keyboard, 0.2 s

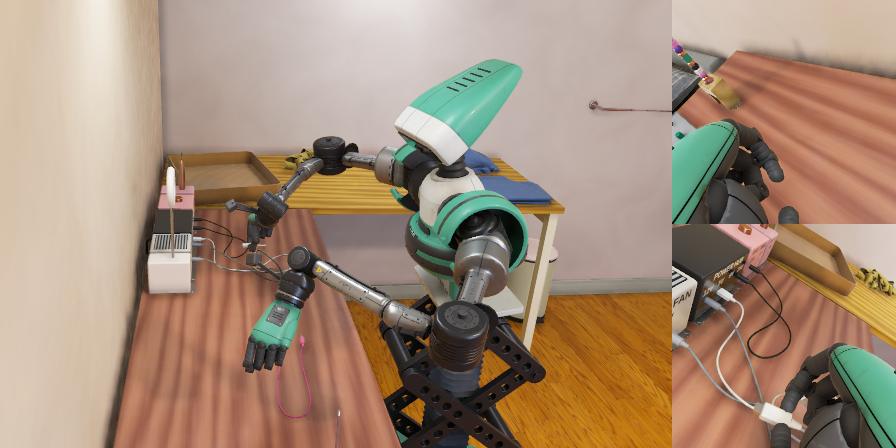R -185 784 1674, -18 98 10, -18 -13 98, 3, tips 18 33 107, 19 57 107, 6 45 64, -10 43 57, -22 42 51. L -102 759 1081, -16 99 5, 34 0 94, 12, tips 17 -28 107, 18 -66 108, 6 -43 74, -10 -41 66, -22 -39 59. Base. Camera 893, 3 38 92, 100 -7 0

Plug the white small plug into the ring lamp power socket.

R> x3 B 17 20 0.3
